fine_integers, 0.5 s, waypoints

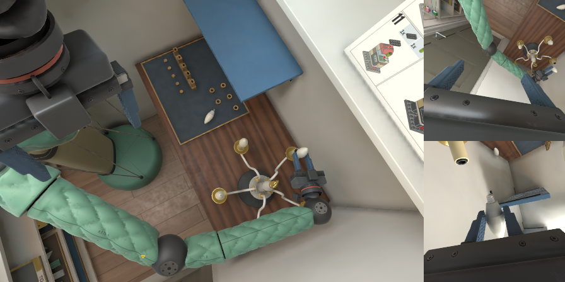R 973 -283 350, 5 96 -29, -100 7 7, 34. L 465 -316 932, -6 -28 -96, 83 51 -20, 110. Base. Camera 601 -399 1215, 5 24 -97, 99 -11 2
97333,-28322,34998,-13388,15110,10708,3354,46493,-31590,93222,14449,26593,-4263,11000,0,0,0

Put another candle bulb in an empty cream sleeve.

101148,-25298,28865,-12610,13925,10761,2889,46381,-31569,93262,14448,26582,-4278,11000,-1,-5,-5
